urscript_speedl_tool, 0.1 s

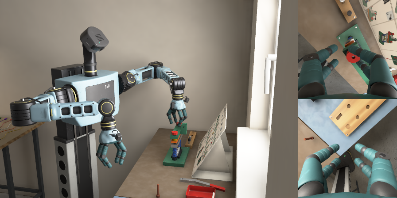R -152 587 1223, 9 98 -15, -84 -1 -54, 31, tips 19 -24 131, 19 24 131, -19 24 131, -19 -24 131. L 147 623 1787, 0 100 1, 68 1 -73, 21, tips 20 9 125, 19 -28 132, -19 -29 130, -19 28 132. Base. Camera 1581, 0 26 96, 100 2 0

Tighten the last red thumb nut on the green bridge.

speedl(in_tool([0.019, -0.003, 0.015, -0.01, -0.02, 0.00]), a=5) # right
rq_move(182) # right
set_thumb([0.000, 0.000, 0.000]) # right
set_index([0.000, 0.000, 0.000]) # right
set_middle([0.000, 0.000, 0.000]) # right
set_ring([0.000, 0.000, 0.000]) # right
speedl(in_tool([-0.001, 0.021, 0.006, 0.00, 0.00, 0.00]), a=5) # left
rq_move(116) # left
set_thumb([-0.009, 0.038, 0.000]) # left
set_index([0.000, 0.000, 0.000]) # left
set_middle([0.000, 0.023, 0.004]) # left
set_ring([0.000, -0.016, -0.002]) # left
set_base([0.003, -0.001, -0.01])
